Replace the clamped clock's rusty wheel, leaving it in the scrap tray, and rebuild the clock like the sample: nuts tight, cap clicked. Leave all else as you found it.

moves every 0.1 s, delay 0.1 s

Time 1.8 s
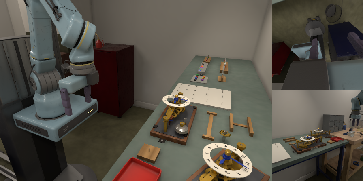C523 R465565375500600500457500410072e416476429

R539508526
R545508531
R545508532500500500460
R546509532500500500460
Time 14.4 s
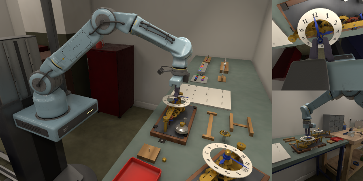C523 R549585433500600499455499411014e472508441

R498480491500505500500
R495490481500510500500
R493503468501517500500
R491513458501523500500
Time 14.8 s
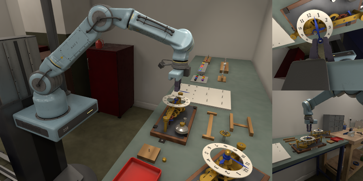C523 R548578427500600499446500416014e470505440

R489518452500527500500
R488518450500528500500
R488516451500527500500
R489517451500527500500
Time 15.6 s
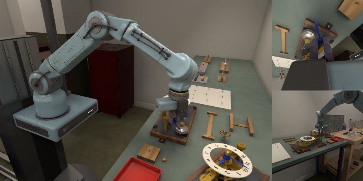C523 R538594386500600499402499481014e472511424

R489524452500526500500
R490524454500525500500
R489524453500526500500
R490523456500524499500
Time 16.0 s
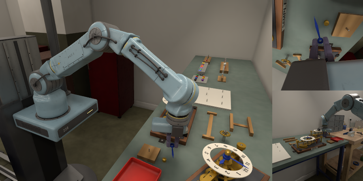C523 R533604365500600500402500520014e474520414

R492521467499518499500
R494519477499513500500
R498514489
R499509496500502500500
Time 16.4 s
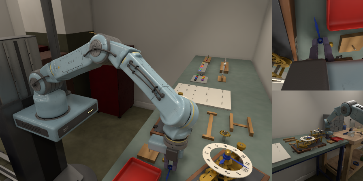C523 R530613352500600499410500544014e476530405

R500504500
hold
hold
hold
R500501500
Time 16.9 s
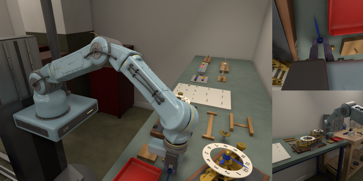C523 R530615352500600499411500545014e476532404

R500502500
hold
hold
R500501500500500500510
R500501500500500500507
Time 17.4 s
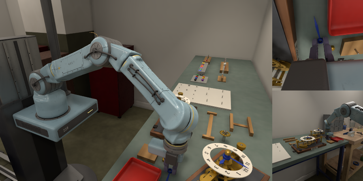C523 R530615352500600499411500545014e476532404

hold
hold
R501498499
R502492499
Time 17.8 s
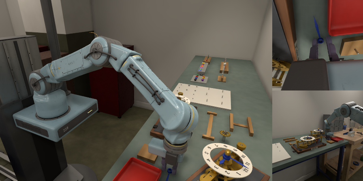C523 R530615352500600500411500545021e476532404

R503484503
R504477512
R507474524
R510472537
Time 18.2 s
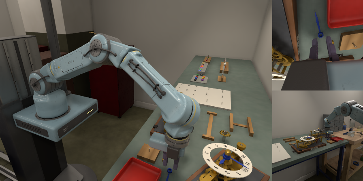C523 R531609354500600499411500545021e476529406

R513472545
R513472548
R513475547500500500518
R514478549
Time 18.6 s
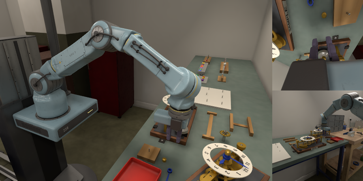C523 R536597371500600499410500545021e475519419

R514484551
R515489553
R515494553
R516497553
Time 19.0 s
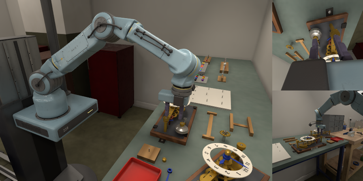C523 R542590393500600499410500545039e475513433

R515498553
R515498553
R514499549
R511502539
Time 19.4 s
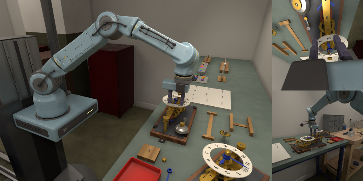C523 R549588417500600499410500545039e477513445

R507509526
R504517513
R500518504
R497511501
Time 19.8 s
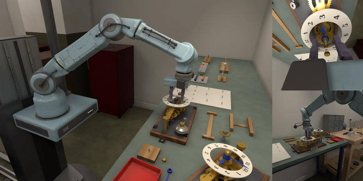C523 R552592429500600499410500545039e478515452

R496502502
R498500501
hold
hold
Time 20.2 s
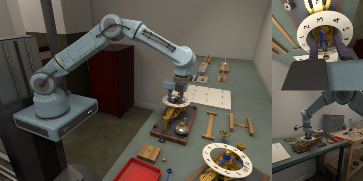C523 R551595430500600499410500545039e478515452

R500500500500500500461
hold
hold
hold
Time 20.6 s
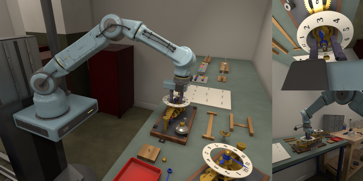C523 R551595429500600499410500545029e478515452

hold
hold
hold
hold
R500492500
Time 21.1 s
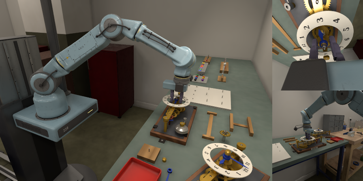C523 R551595430500600499410500545028e478515452

R500483500
R500475499
R500473498
R499479490
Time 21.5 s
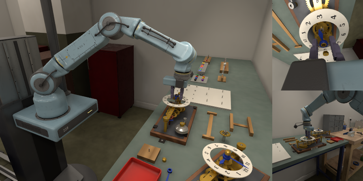C523 R551589429500600499410500544028e477513452

R498490479
R496504465
R495512454
R494516449
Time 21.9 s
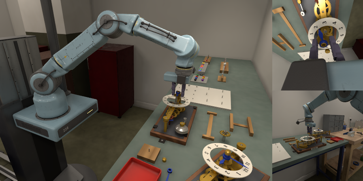C523 R550584421500600499410500544028e476512447

R494516448
R494514449
R495516449
R495521451
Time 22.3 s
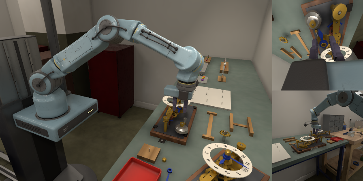C523 R548591398500600499410500544028e478517434

R495528453
R495533457
R495535461
R497532470
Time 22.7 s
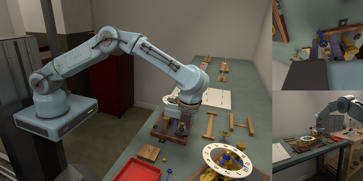C523 R546602378500600500411500545028e481526421

R498526480
R499518490
R499510496
R500504499
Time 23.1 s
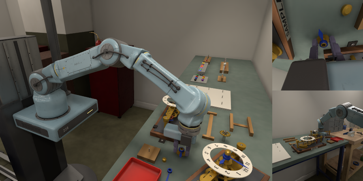C523 R544614368500600500411500545028e482535414

R500501500
hold
hold
hold
hold
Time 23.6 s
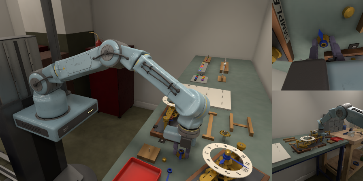C523 R544615368500600499411500545028e483535414

R500501500
R500502500
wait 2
R500502500500500500510
R500502500500500500507
hold
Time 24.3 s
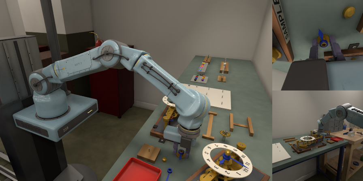C523 R544615368500600500411500545032e483536414

hold
R500499500
R501494499
R502485500
R501477501
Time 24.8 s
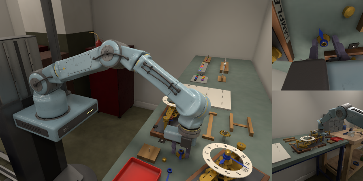C523 R545614368500600500411500545035e483536414

R501474509
R502476522
R503477534
R503477541
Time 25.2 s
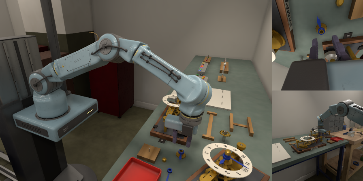C523 R545604372500600500411500545035e481529417

R503478545
R504480548
R505483550500500500483
R504486550
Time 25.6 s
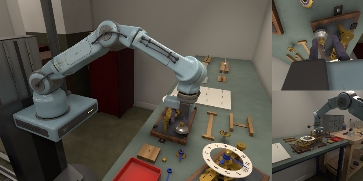C523 R547595391500600499410500545035e479519430

R504487550
R504486549
R504486549
R504487547
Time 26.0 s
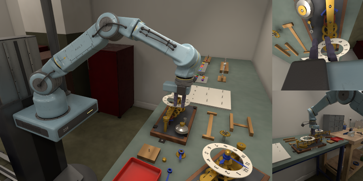C523 R549588413500600499411500545018e477513443

R503494537
R502503524
R501512512
R501518504
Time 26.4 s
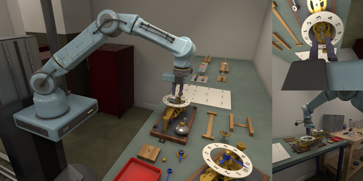C523 R550586429500600499411500545018e475511452

R499516501
R496509501
R496502502
hold
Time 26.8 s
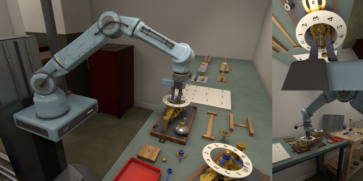C523 R549592430500600499411500545018e476512453

hold
R500500499500500500482
hold
hold
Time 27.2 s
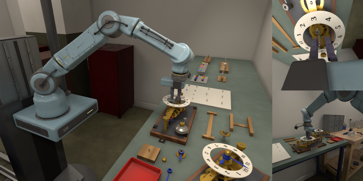C523 R549592431500600499410500545017e476512453

hold
hold
hold
hold
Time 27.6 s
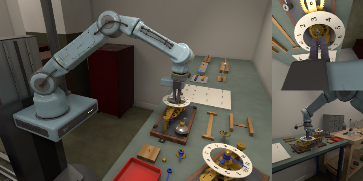C523 R549592431500600499410500545007e476512453

hold
R500492500
R500483500
R500475500
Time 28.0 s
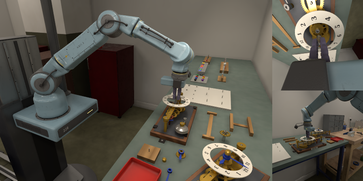C523 R549590431500600499410500545007e476511453

R500471499
R498474493
R495482484
R490495470
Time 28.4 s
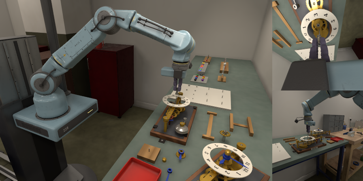C523 R548579429500600499410500544007e473508452

R486505458
R483510451
R482510449
R482510448
